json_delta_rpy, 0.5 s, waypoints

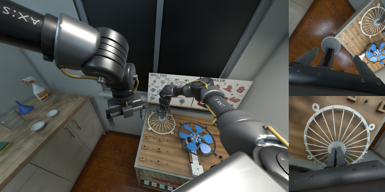R 577 -381 948, 0 0 -100, 4 100 0, 5. L 382 -61 1302, 0 0 -100, 0 -100 0, 110. Base. Head -22 39. Camera 130 -32 1635, 72 -29 -63, -37 -93 0

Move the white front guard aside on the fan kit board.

{"right": {"position": {"x": -0.1, "y": 0.0, "z": -13.6}, "grip": 0.00}, "left": {"position": {"x": 0.0, "y": 0.1, "z": 0.0}}}
